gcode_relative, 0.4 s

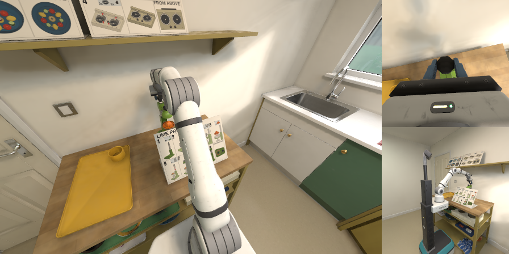R 818 -72 321, 57 -8 -82, -14 -99 0, 40. Base. Camera 0 111 726, 69 -35 -63, -46 -89 0

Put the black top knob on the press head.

G91 G1 X0.6 Y-0.4 Z-1.0 A-0.1 B0.3 C-35.2 S36.5
